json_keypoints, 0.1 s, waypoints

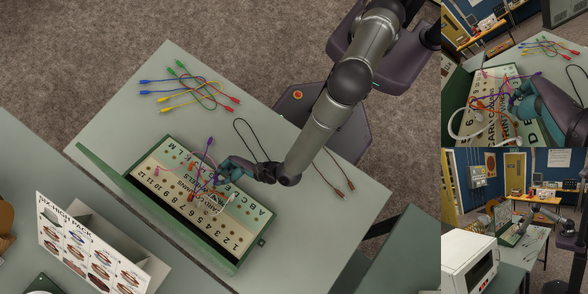R 662 -132 921, 78 -32 -53, -47 -86 -17, 1, tips 16 37 125, 16 59 126, 7 45 63, -10 43 56, -22 42 51. Base. Camera 910 75 2192, -25 -20 -95, -61 80 -1
{"arm": {"points": [568.2, -93.0, 984.3, 667.1, -122.8, 922.4, 657.4, -140.6, 918.9], "thumb": [15.7, 36.6, 124.6], "index": [16.1, 59.3, 126.2], "middle": [6.6, 45.2, 62.8], "ring": [-10.0, 42.8, 55.6], "little": [-21.9, 41.5, 50.7]}, "base": [0.0, 0.0, 0.000]}

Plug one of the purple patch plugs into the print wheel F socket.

{"arm": {"points": [568.0, -91.3, 980.0, 666.9, -121.1, 918.1, 657.3, -138.8, 914.5], "thumb": [16.3, 46.0, 121.6], "index": [17.6, 48.5, 123.0], "middle": [6.6, 45.3, 62.8], "ring": [-10.1, 43.0, 55.2], "little": [-21.5, 41.6, 50.8]}, "base": [0.0, -0.7, 0.000]}
